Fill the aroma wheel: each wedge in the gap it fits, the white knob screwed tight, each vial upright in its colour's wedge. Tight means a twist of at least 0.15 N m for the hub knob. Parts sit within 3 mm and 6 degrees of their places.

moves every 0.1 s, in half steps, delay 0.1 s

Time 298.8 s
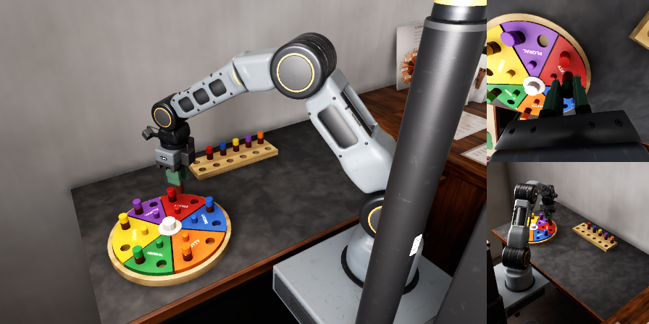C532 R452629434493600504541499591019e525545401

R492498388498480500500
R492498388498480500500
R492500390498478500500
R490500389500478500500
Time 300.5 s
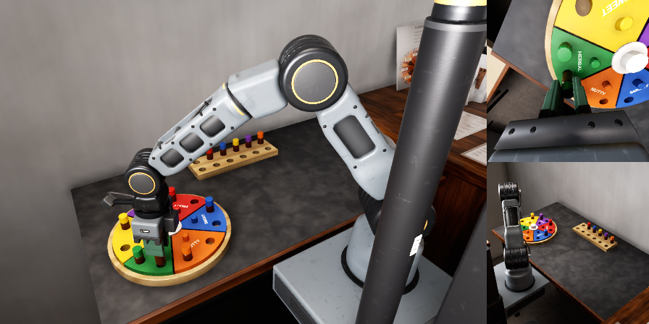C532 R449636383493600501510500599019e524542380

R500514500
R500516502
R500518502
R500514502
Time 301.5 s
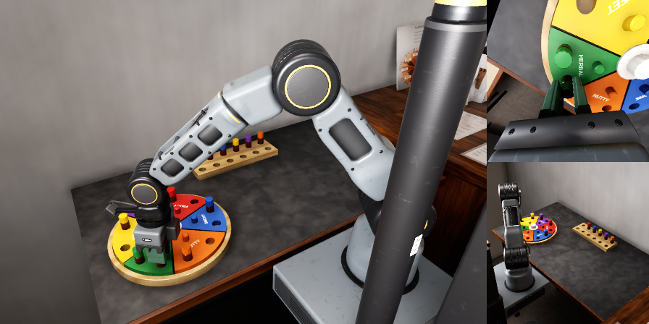C532 R449641383493600501510499599019e522543380

hold
hold
hold
hold
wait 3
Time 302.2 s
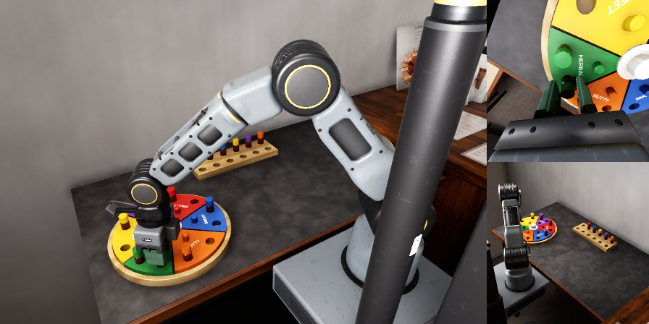C532 R449641383493600501510499599029e522543380

R500484502
R499468504
R502454514
R505450533500502500505
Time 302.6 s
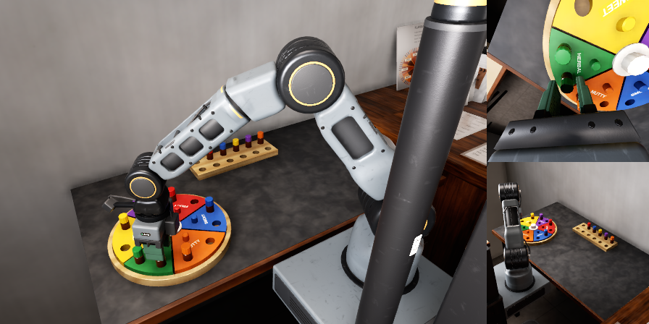C532 R449637384493600501510499599029e523542380

R511464562500506498500
R516484585500510498500
R516498599500512498500
R517500606500512498500
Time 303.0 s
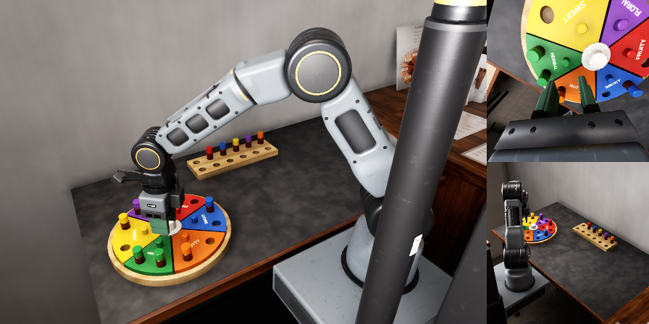C532 R452631399494600502515499599034e527540385

R518500608500512498500
R518500608498510498500
R519500606498510498500
R517500606500512498500
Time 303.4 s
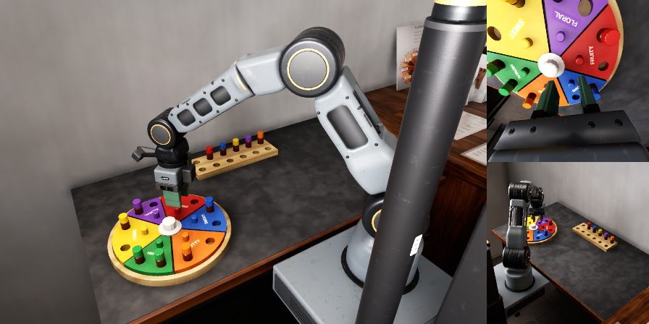C532 R455631422496600501523500597034e527541393

R517500606500512498500
R516500608500512498500
R518502608500512498500
R517502606500510498500
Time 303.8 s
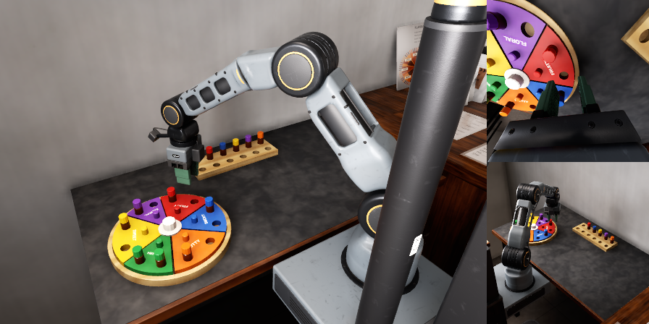C532 R459631445497600501532500595034e526545403

R517500606500510500500
R517500606500512500500
R518500608500512498500
R516502608500512498500
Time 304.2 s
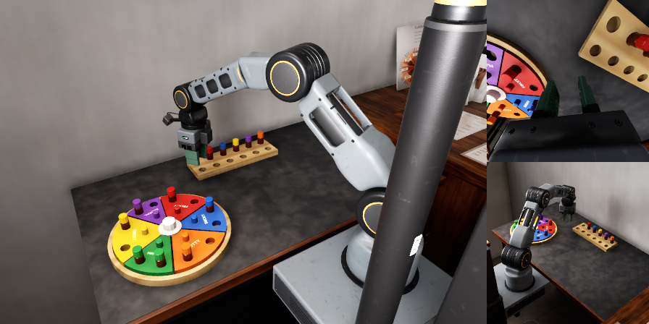C532 R462631468498600500540501592034e525552415

R517502606500512498500
R517502604500510498500
R515508591500508500500
R511514574500508500500
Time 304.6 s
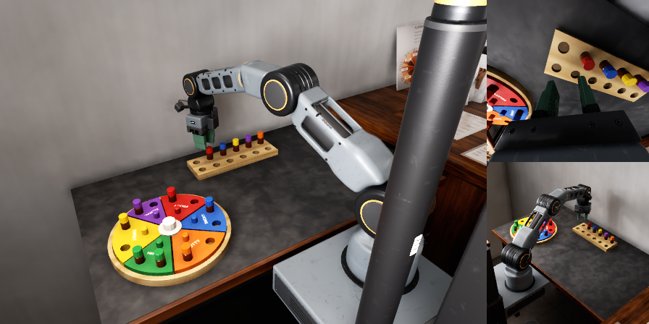C532 R466631491500600500547500588034e523566428

R507518546
R503518521
R499510506
hold
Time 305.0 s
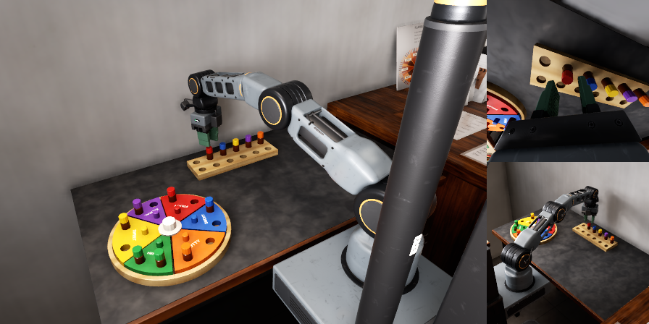C532 R468634499500600499549501587034e522578435

R500502500
R500500498500502500500
hold
R500500500
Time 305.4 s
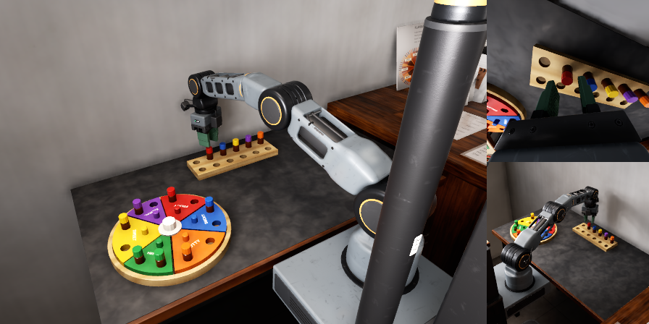C532 R467635499500600500550500586034e522578435

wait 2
R500516500
R498532500502500500500
R498538500
R500530498502500500466
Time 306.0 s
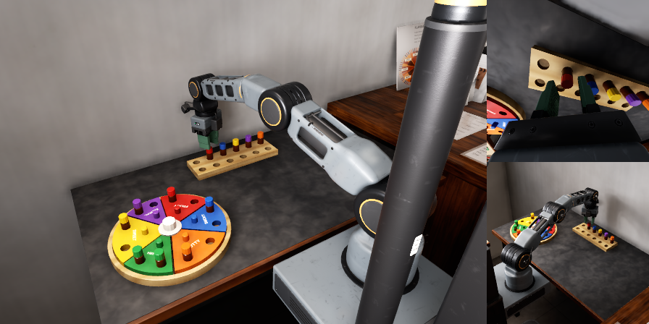C532 R467638499500600500550500586034e521578435

R500520498
R500508500
hold
hold
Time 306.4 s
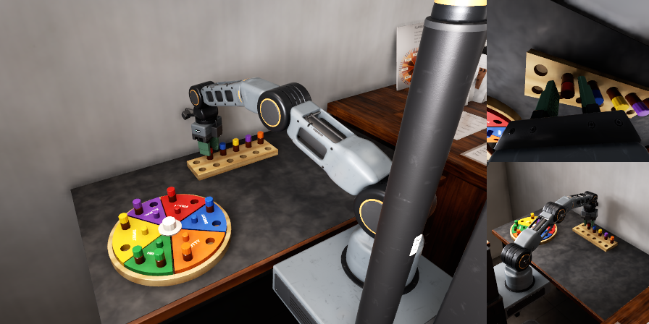C532 R467643499500600501550499586032e521579435

hold
hold
hold
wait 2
R500484500
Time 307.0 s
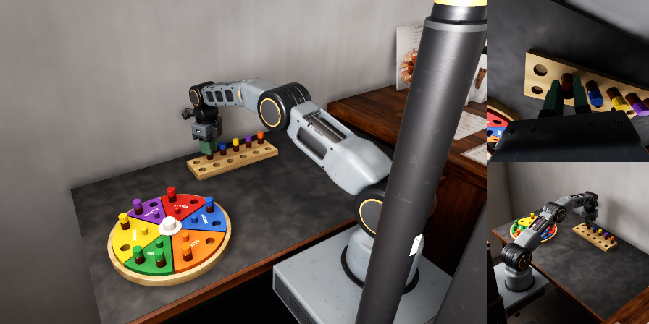C532 R467643499500600501550499586019e521579435

R498466498
R498444484
R495434465
R494446434
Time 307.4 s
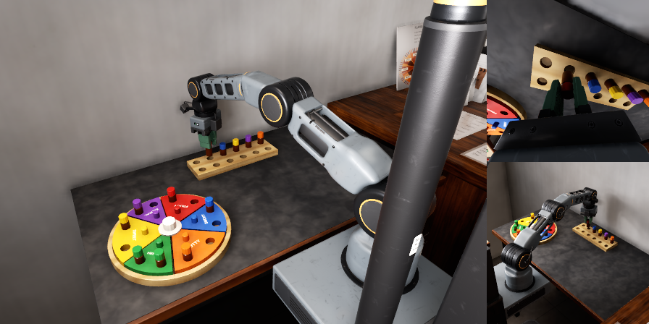C532 R467634497499600501550499586019e522575434

R492470408
R490488393
R490496389
R491500387
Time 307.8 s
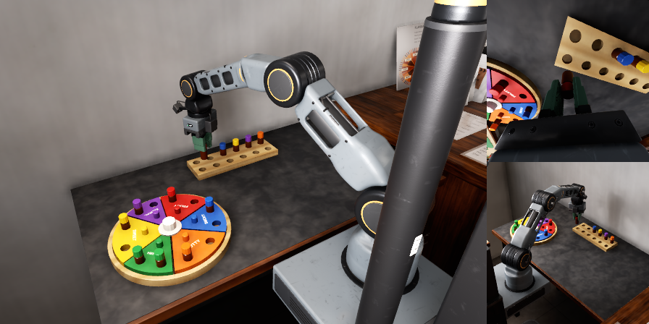C532 R465629477499600501550499586019e524558422

R489500387
R489500387
R488502389
R490514402
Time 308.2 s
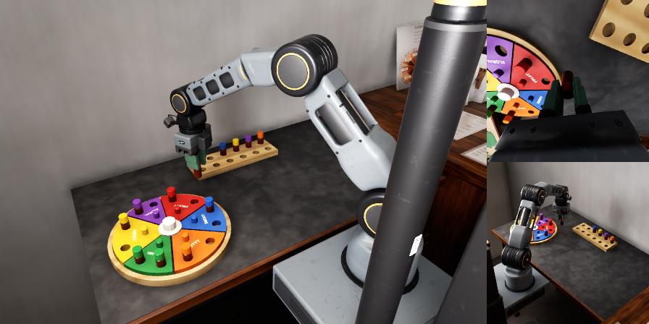C532 R463629453499600501550499586019e527547409

R493528422
R495532453
R497526479
R499516494
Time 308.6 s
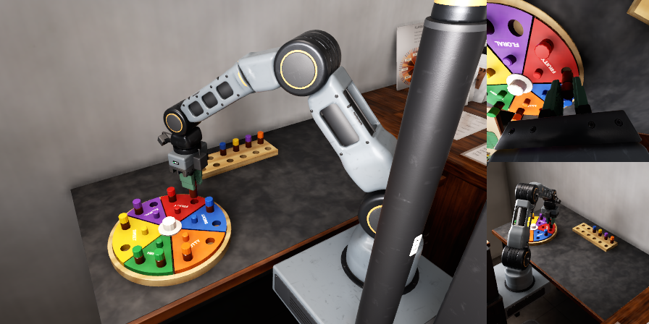C532 R461634438500600501550499586019e527544402

R500506500
hold
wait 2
R500504500
R500512500
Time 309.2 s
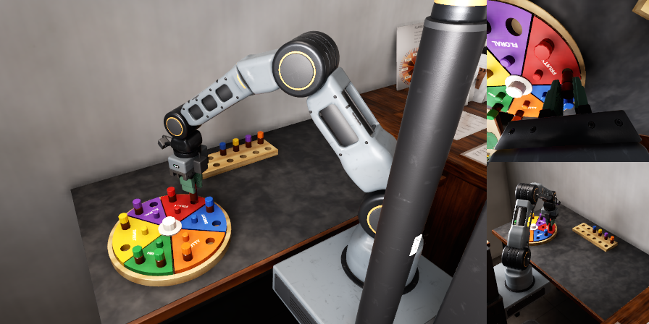C532 R461636438499600501550500586019e526545402

R500516500
R500516500
R500516500
R500516500
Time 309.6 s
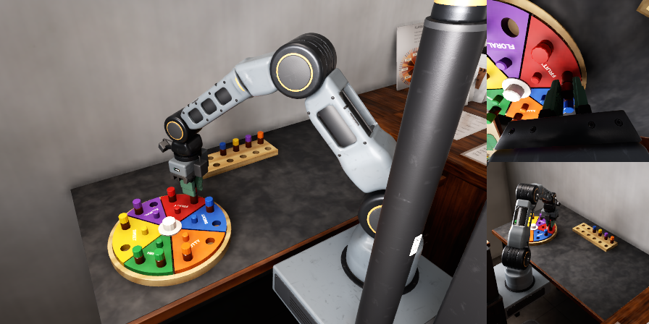C532 R461639438500600501550500586019e525546402

R500514500
R500510500
hold
hold
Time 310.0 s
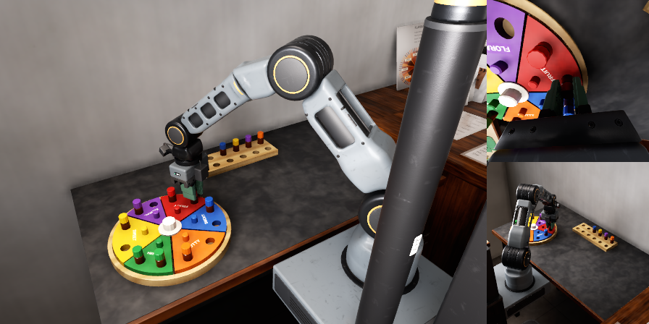C532 R461642438499600501550500586019e524547403

R500500500498500500515
R500500500498500500510
hold
hold
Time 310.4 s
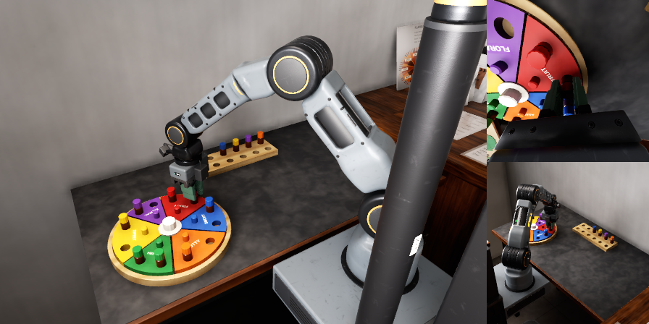C532 R461642438500600500550500587019e524547403

hold
hold
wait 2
R500484500
R501468504
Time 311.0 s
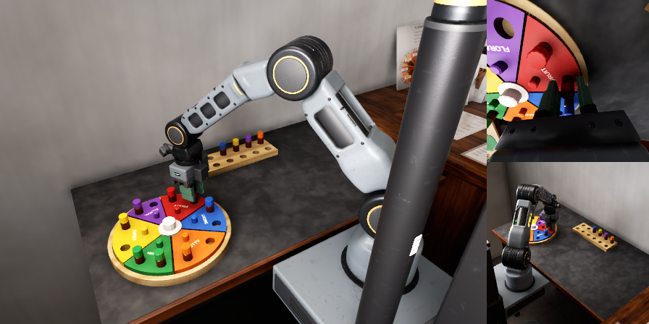C532 R461642438500600500550500586029e524547403

R504452515
R507448531500500500505
R515464559500502500500
R522484584
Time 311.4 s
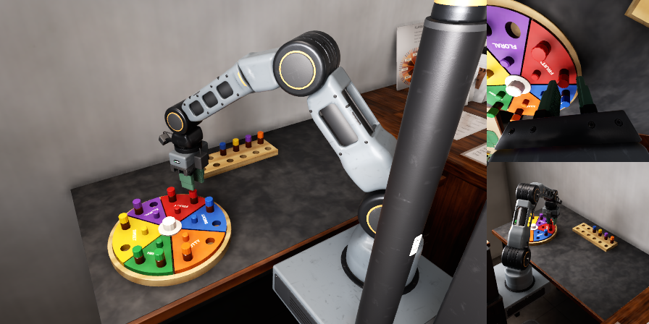C532 R462633441499600500550500586029e527544403

R526498599500504500500
R525500603500504500500
R527500603500504500500
R527500603
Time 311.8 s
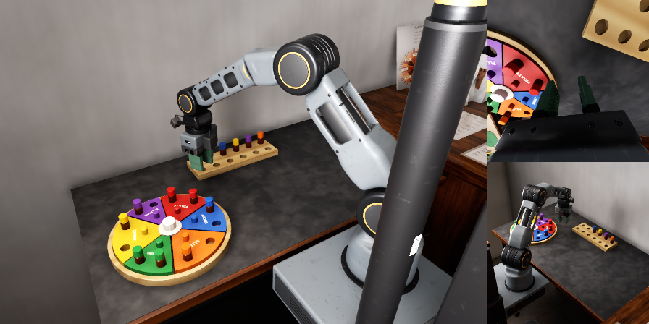C532 R467631461499600500552501585034e528548412

R527502603502504500500
R527502603
R527500605500504498500
R525500603
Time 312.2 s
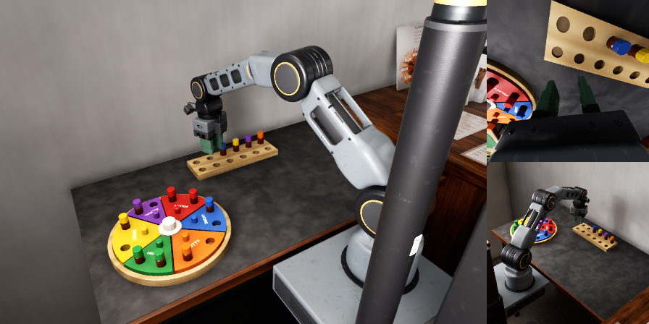C532 R473631484499600500555500584034e528557424

R521508588500502500500
R518516569
R512518544502502500500
R505518521502502500500
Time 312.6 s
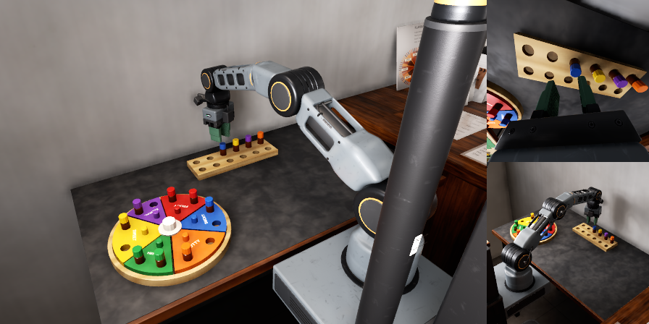C532 R478632503500600499556501583034e527571435

R501510506
hold
hold
hold
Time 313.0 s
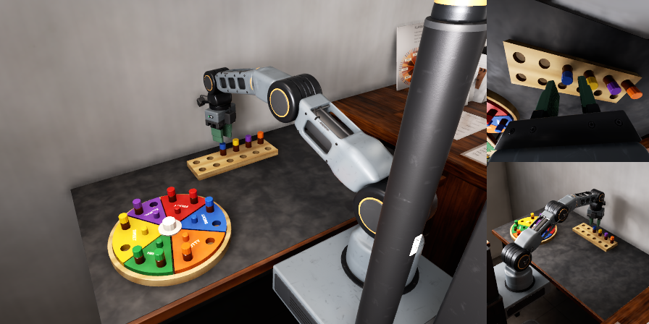C532 R478634506500600500557500582034e527574437

hold
R500518500
R500534500
R500538500
R500530500502500500466
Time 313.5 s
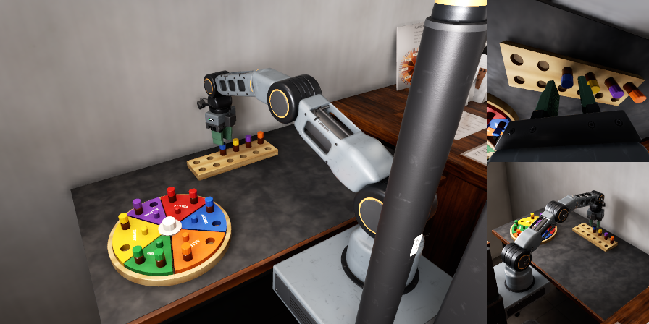C532 R478638506500600500557500582034e527575437

R500520498
R500510498
hold
R500500500
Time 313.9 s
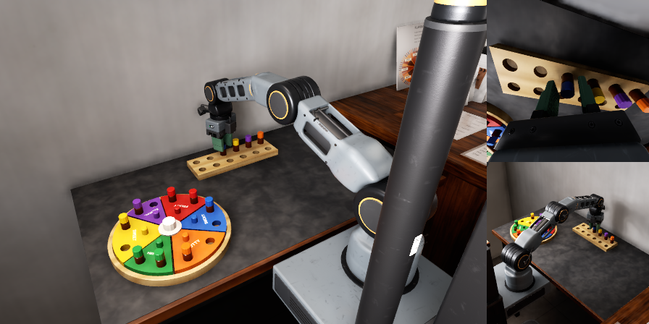C532 R478643505500600501557499582034e527576438

hold
hold
hold
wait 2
R500486500
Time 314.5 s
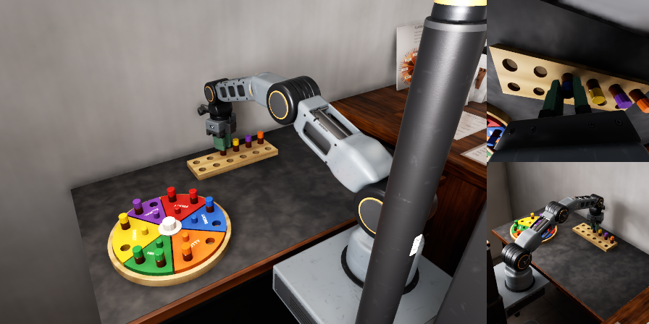C532 R478643505500600501557499582019e527576438

R500466498
R500438486
R499422467500498500500
R500426435498496500500
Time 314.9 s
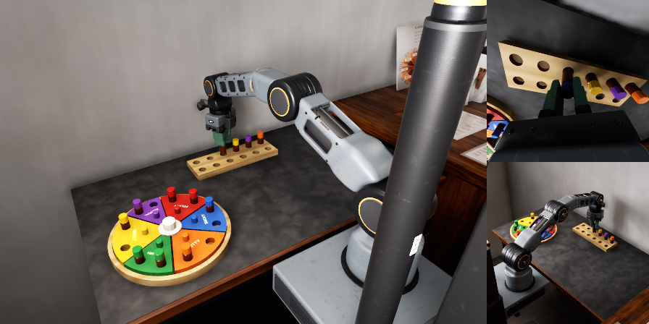C532 R478636504500600501557499582019e527572436

R499444409498496500500
R500468395500494500500
R500488389500494500500
R500498389498494500500
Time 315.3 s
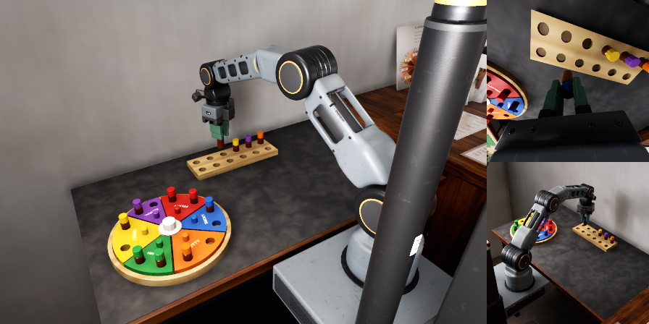C532 R478624487499600501554499584019e531554423

R498500389498494500500
R499500387498494498500
R501500387498494498500
R500500389498494500500
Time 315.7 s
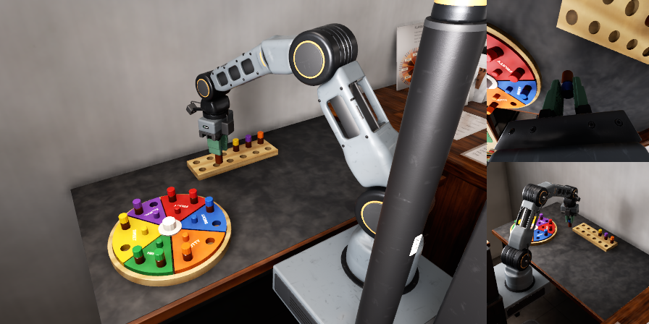C532 R478623463500600501550499587019e536542409

R498500389498494500500
R498500389500494500500
R498502391500494500500
R500506393498494500500
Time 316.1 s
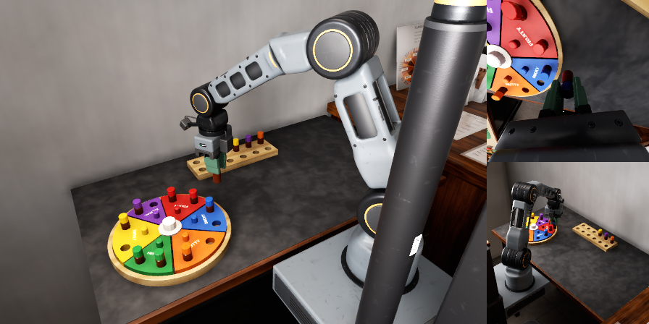C532 R478624439500600501546499589019e541535397

R499516401498494500500
R499536425498494500500
R499554451
R499550478
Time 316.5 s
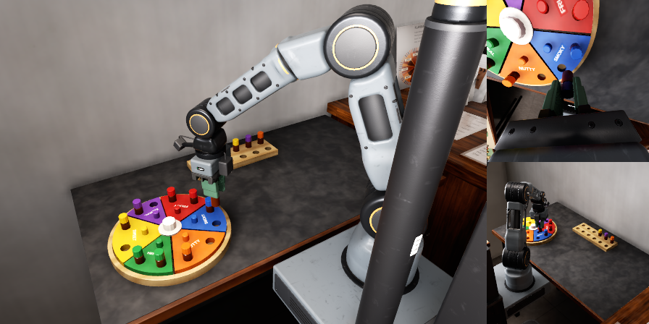C532 R478627418500600501542499591019e544533389

R499536494
R500518500
hold
hold
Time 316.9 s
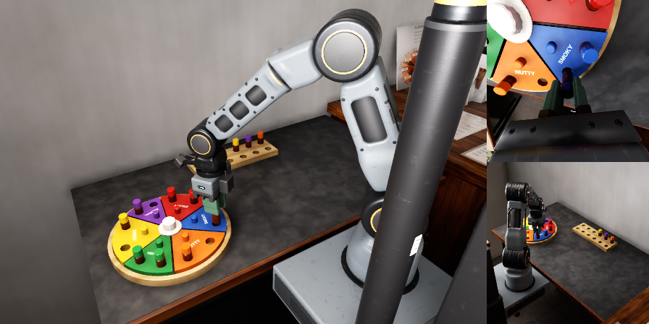C532 R478636415500600500542500591019e540534390

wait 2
R500504500502500500500
R498510500
R498514500
R500516500
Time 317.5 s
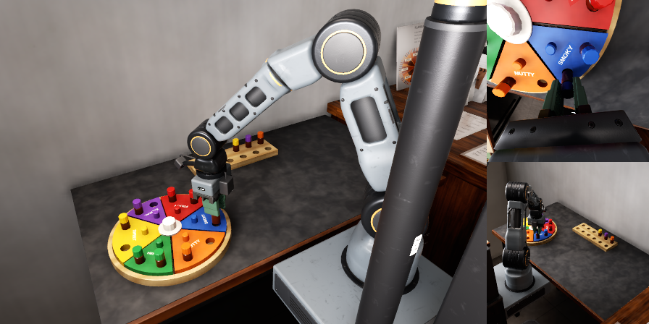C532 R478637415500600501542499591019e540534390

R502518500
R500518500
R500514500
R500508500
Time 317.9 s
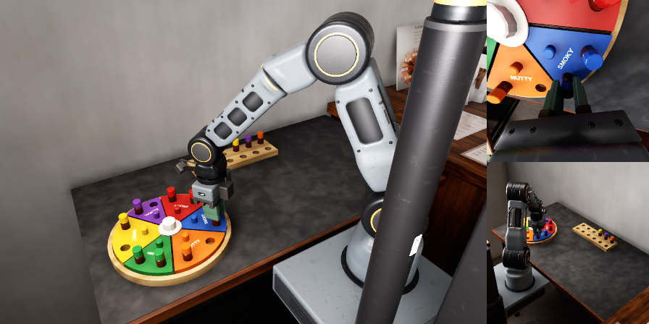C532 R478640415500600501542499591019e538535391

R500504500
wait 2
R500500500500500500514
R500500500500500500510
hold
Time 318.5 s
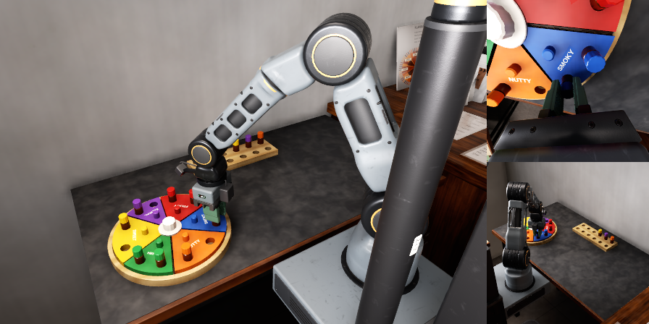C532 R478642415500600501542499591019e537536391

hold
hold
hold
hold
hold
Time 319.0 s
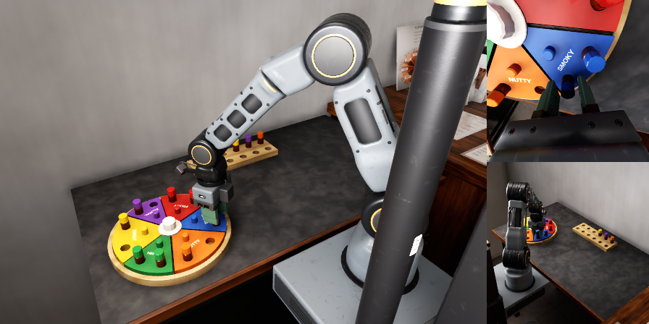C532 R478642415500600501542499591033e537536391

R500500500500500500506
hold
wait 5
R500484502
R499468504
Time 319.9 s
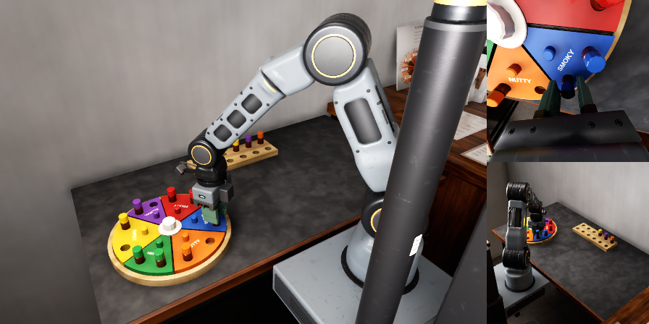C532 R478642415500600501542499591029e537536391

R502454516
R505448533500500500505
R509464564500502500500
R511486591
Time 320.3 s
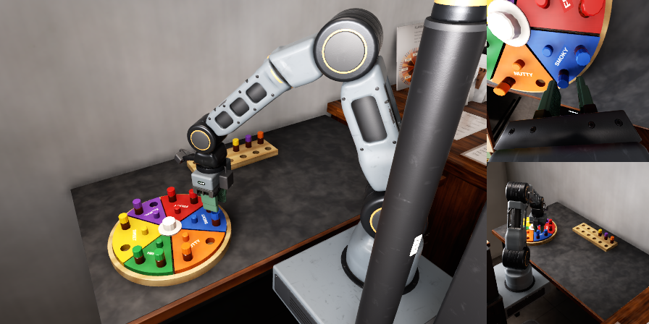C532 R478633419500600501542499591029e541534391

R513498605500502500500
R512500609500504500500
R514500609
R514502611
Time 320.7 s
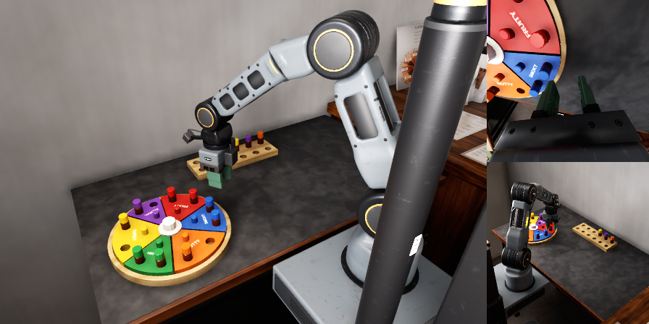C532 R481630440500600500544500590034e540536399

R514502611500502500500
R514502611500504500500
R513502613
R513500613502502500500
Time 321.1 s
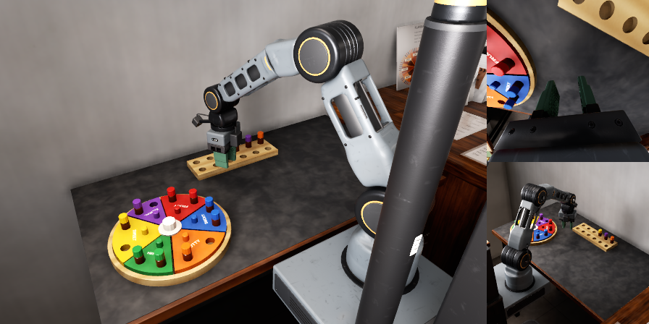C532 R484631464500600500545501589034e537542411

R514500611502504500500
R512502611
R512502611500502500500
R512504609500502500500
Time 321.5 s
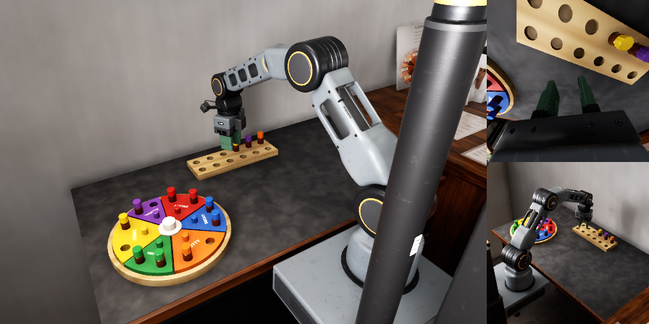C532 R486630488500600500547500588034e534553424

R512508597
R509514578502502500500
R505518547
R503520523
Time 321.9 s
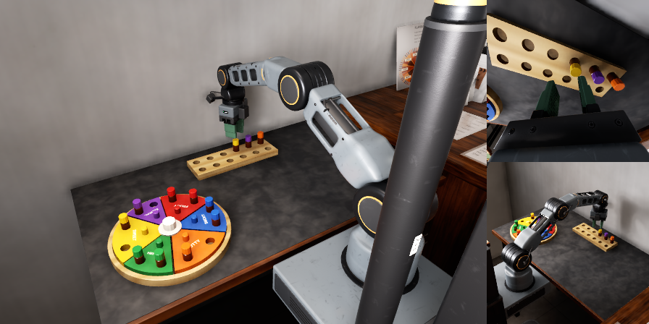C532 R489632509500600499548501588034e533569438

R499512506
hold
hold
hold
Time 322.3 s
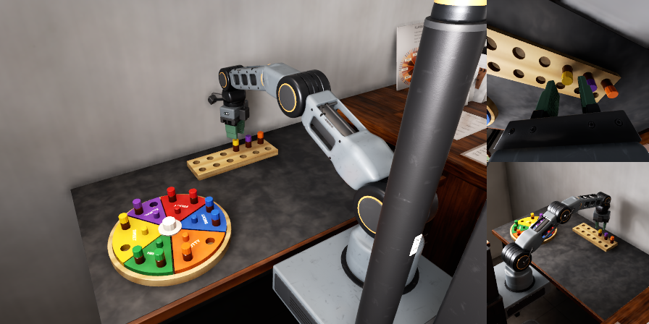C532 R489635512500600500548500588034e532573440

hold
R500516500500502500500
R500532500
R500538500
R500532500500500500466
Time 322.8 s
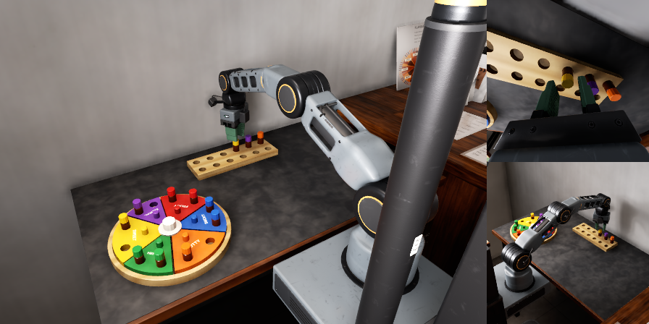C532 R489638512500600500549500587034e532574440

R500520500
R500510500
hold
hold
